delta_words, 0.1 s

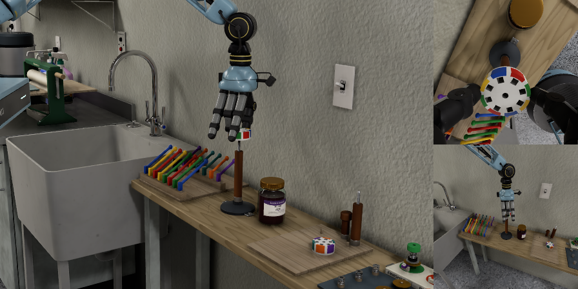R 68 367 1597, 1 100 -2, -48 -1 -88, 60, tips 0 -44 176, 30 105 172, 0 40 178, -30 105 172. Camera 612, 0 25 97, 100 -1 0

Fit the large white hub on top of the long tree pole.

R down 5 tipaway 0 close 15t500515497i500502499m500478495r500502499
